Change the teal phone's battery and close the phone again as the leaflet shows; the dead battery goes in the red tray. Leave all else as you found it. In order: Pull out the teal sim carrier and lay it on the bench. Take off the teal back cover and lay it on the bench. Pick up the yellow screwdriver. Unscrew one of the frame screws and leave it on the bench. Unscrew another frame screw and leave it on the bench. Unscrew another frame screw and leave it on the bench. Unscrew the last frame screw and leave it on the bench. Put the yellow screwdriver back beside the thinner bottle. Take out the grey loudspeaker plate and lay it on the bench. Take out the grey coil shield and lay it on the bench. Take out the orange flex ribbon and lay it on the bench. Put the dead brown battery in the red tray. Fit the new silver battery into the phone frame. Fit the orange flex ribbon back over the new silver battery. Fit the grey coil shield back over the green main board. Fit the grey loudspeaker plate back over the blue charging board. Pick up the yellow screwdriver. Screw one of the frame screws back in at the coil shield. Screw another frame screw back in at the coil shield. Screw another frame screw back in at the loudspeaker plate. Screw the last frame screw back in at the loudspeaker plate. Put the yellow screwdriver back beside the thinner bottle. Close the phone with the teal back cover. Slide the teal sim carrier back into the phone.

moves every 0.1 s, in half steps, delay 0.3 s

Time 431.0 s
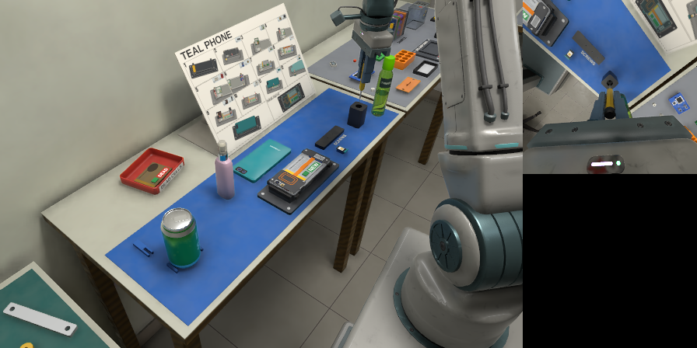C541 R568625475500600500479500598014e568530395

hold
R500510500
R501520502
R501532502
R500536500
R500540500
R500540500
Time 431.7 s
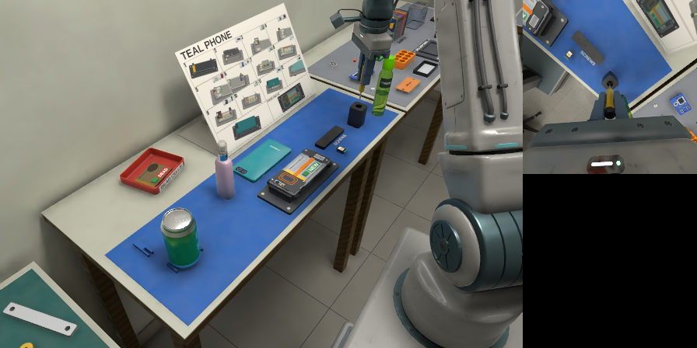C541 R568628476500600500479500598014e568531396

R502540499
R500534500
R500526500
R500518500
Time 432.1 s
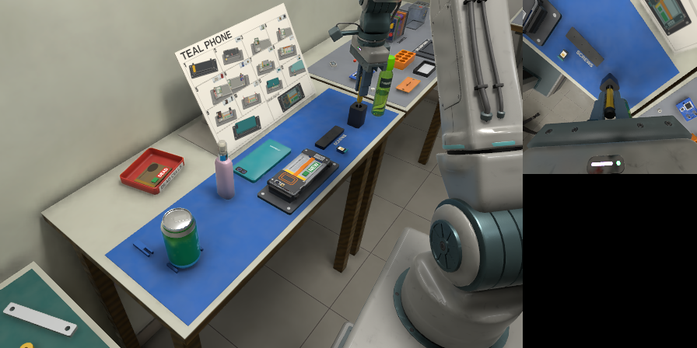C541 R568636476500600500479500598014e567534399

hold
hold
R500502500500500500515
R500500500
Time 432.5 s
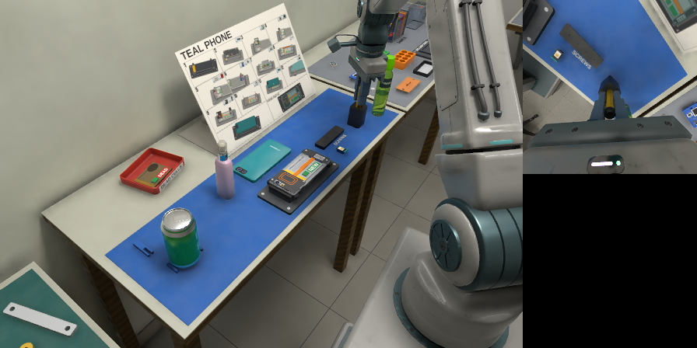C541 R568641475500600500479500598014e567535400

hold
hold
hold
hold
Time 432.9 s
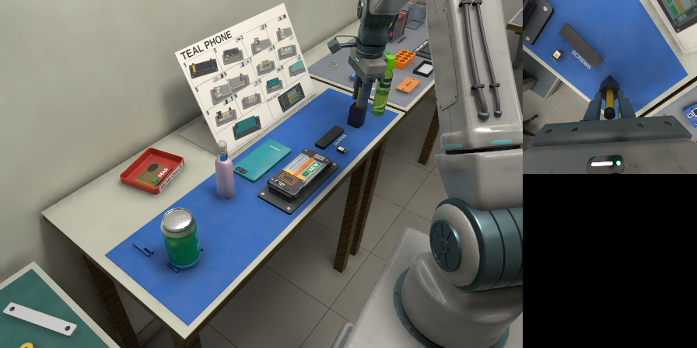C541 R568641475500600500479500598029e567535400

R499488498
R497474497
R489452493500496500500
R477440485500492500500
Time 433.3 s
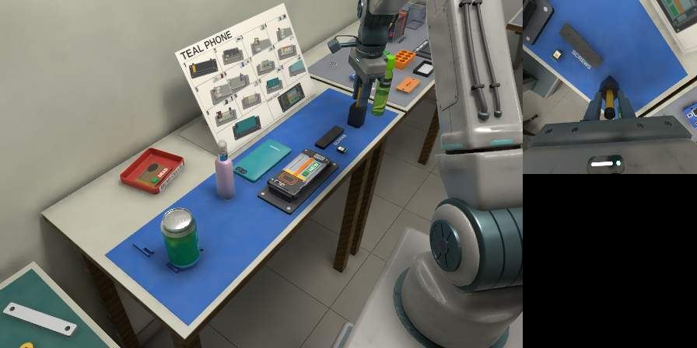C541 R568641475500600500479500598029e567535400

R454444471500486500500
R434458457500480500540
R418474447500474500540
R415486444500472500540
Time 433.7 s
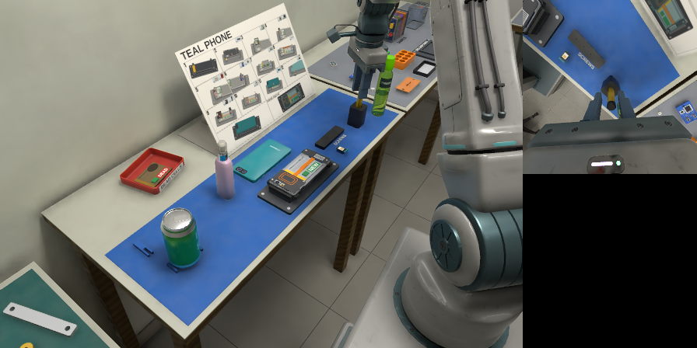C541 R565631473500600500476500597029e566530394

R412494444500472500514
R412498444500472500500
R411502442500472500500
R412508444500472500500
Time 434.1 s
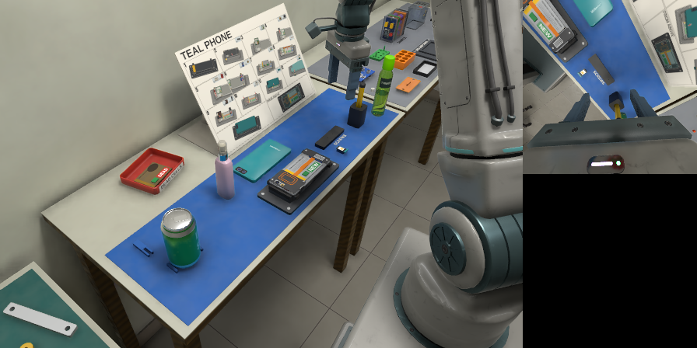C541 R548626463500600501459499591079e562524386

R415522444499472498500
R419538448500474500500
R424556452498476501500
R434568457500478500500
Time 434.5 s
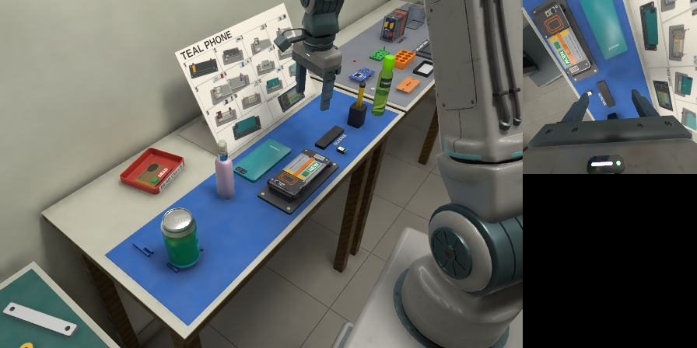C541 R530627451500600501441499581079e557522381

R441572461500482500500
R444570466500484500500
R457560471500486500500
R465548477500488500500e468520512
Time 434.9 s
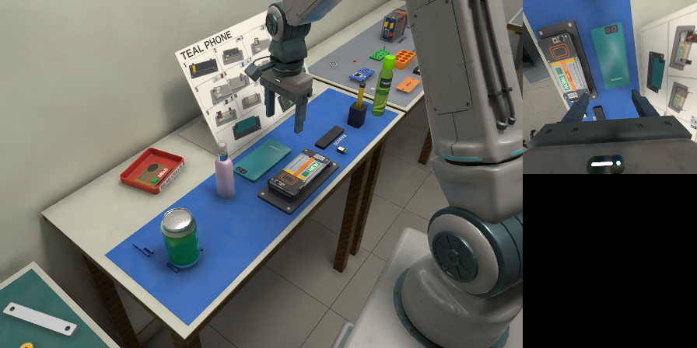C541 R515639442500600501428500570079e549526383

R478532487e477514507
R489522493e487510506
R499512498e495504504
Re498500501
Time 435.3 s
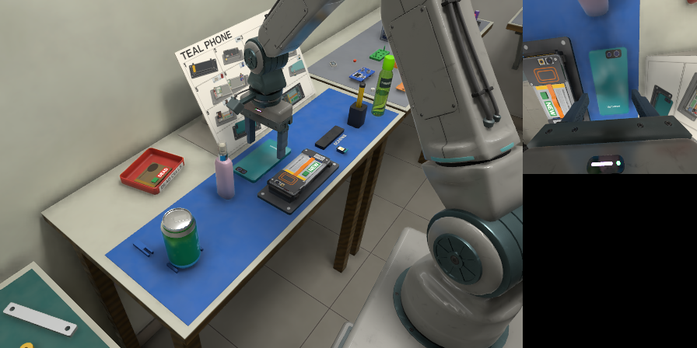C541 R506651436501600500422500563079e543530385

hold
hold
hold
hold
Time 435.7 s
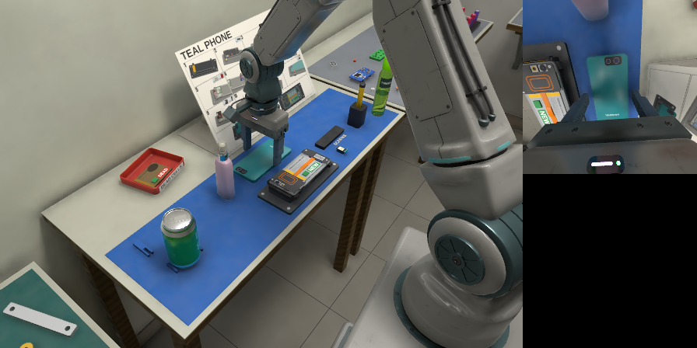C541 R506652436500600500422500563079e542531386

hold
R501508502
R500518503
R500522503
R500516500
R502508499
R500504500
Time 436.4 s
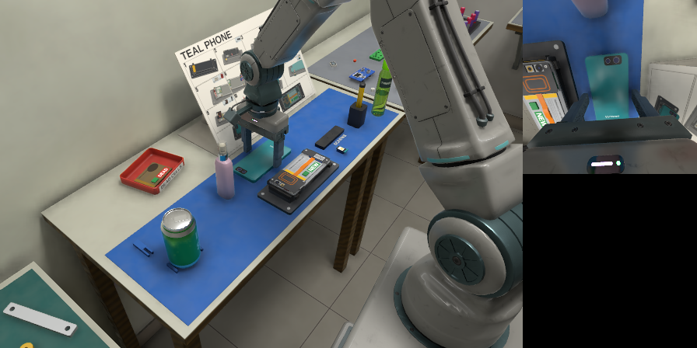C541 R506656436500600500422500563079e541532387

hold
R500500500500498500460
R500498500500498500460
R500498500500500500460
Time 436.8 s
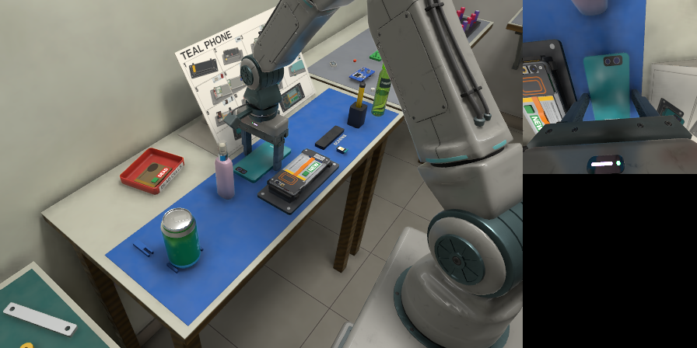C541 R506657436500600500422500563079e541533388

R500500500501500502490
R500500500501500502490
R500500500500500500490
hold
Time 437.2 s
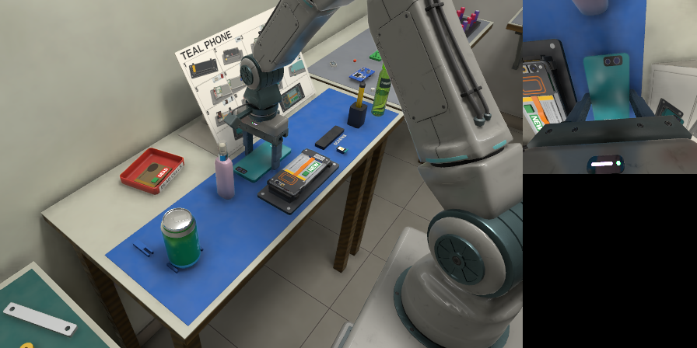C541 R506656436500600501422500562069e541533388

hold
hold
hold
hold
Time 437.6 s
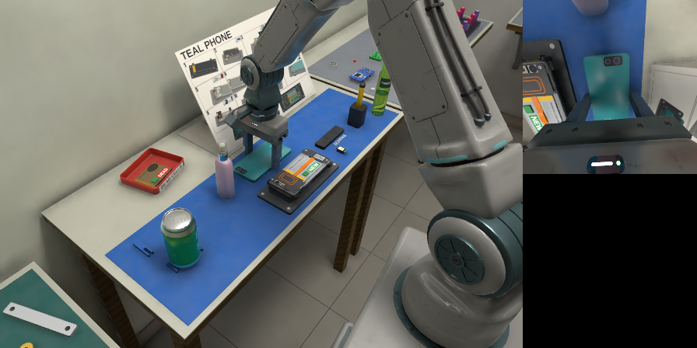C541 R506656436500600501422500562069e541533388

R502488499
R505474496
R511452491
R520436483
R536438472
R551454459
R564476448
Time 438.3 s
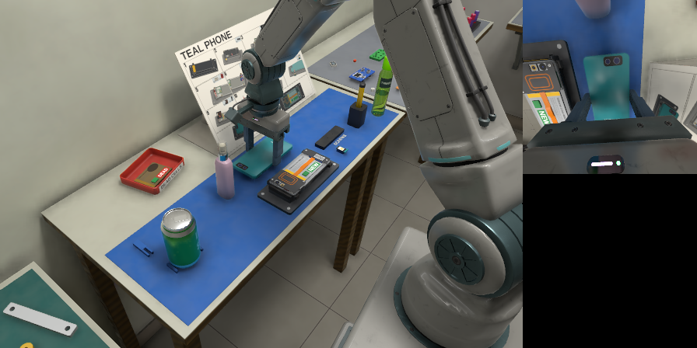C541 R507650435500600501422499562069e545527383

R568492444
R561508448
R547518462
R527522477
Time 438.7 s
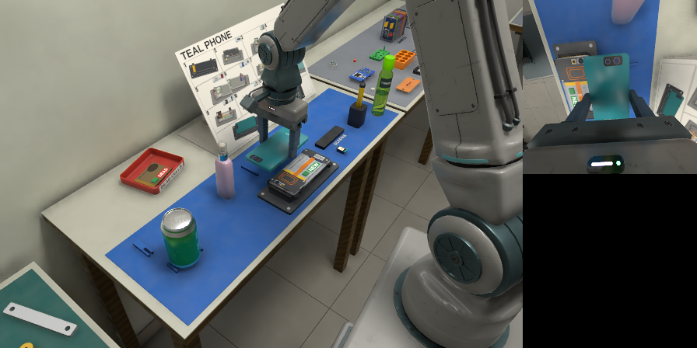C541 R518642426500600501422499562069e554519374

R515518490
R506510495
hold
hold
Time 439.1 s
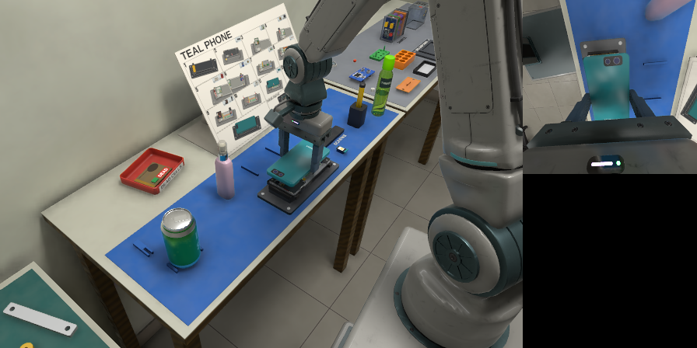C541 R526645419500600501422500562069e556517372

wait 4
R500506500
R500512500
R500516500
R500516500
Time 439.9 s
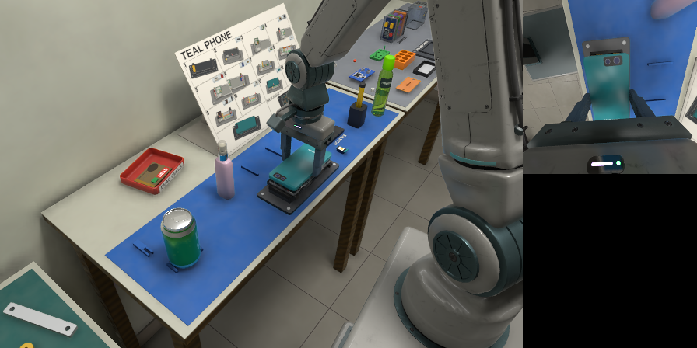C541 R527646419500600501422500562069e556518372

R500514500
R500510500
hold
hold
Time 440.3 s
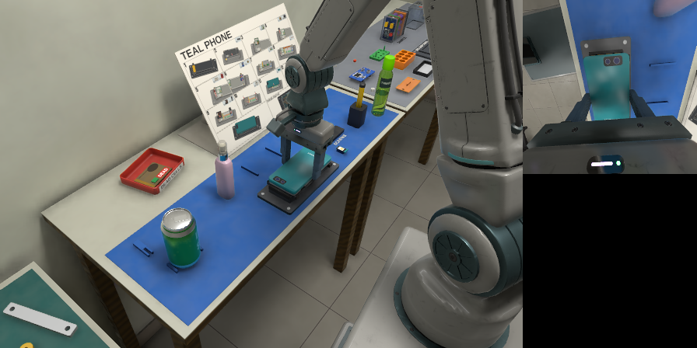C541 R527649419500600501422500562069e555519375

R500504500
R500500500500500500510
hold
hold
hold
